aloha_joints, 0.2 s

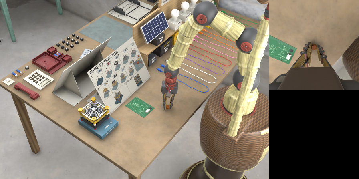R joints -12 9 50 107 1 13 71, 411 79 830, 0 0 -100, -86 -51 0, 20. Torso joints 274. Base. Camera -287 1284 2323, 44 -56 -70, -79 -62 0
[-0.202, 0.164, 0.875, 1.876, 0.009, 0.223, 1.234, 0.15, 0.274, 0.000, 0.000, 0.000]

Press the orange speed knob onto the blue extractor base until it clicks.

[-0.234, 0.136, 0.838, 1.880, 0.003, 0.284, 1.229, 0.07, 0.274, 0.000, 0.000, 0.000]
